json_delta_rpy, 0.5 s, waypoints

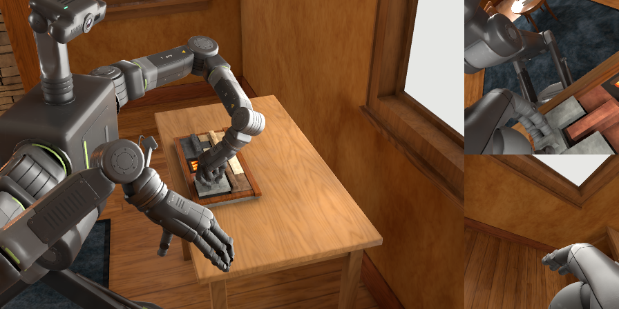R 409 -297 296, 0 -1 -100, 100 0 0, 96, tips 15 -12 123, 21 106 124, 4 106 125, -13 107 122, -28 104 102. L 324 236 66, -3 5 -100, 93 37 -1, 10, tips 15 -35 123, 23 -60 125, 6 -60 124, -10 -43 55, -22 -42 50. Base. Camera 602 -919 910, -15 83 -54, 99 15 -4

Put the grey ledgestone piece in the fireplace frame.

{"right": {"position": {"x": -0.4, "y": 0.0, "z": 0.1}, "rotation": {"roll": -0.1, "pitch": 0.0, "yaw": 0.0}}, "left": {"position": {"x": -0.4, "y": -0.2, "z": -11.2}, "rotation": {"roll": 0.0, "pitch": -0.1, "yaw": 0.0}, "grip": 0.00, "thumb": {"thumb_x": 2.4, "thumb_y": -24.0, "thumb_z": -10.0}, "index": {"index_x": -1.1, "index_y": 12.9, "index_z": -5.2}, "middle": {"middle_x": 0.1, "middle_y": 11.0, "middle_z": -4.8}, "ring": {"ring_x": -0.2, "ring_y": 0.6, "ring_z": 0.4}, "little": {"little_x": 0.3, "little_y": 0.0, "little_z": -0.1}}, "base": {"forward": -0.1, "left": 0.1, "turn_left": 0.0}}
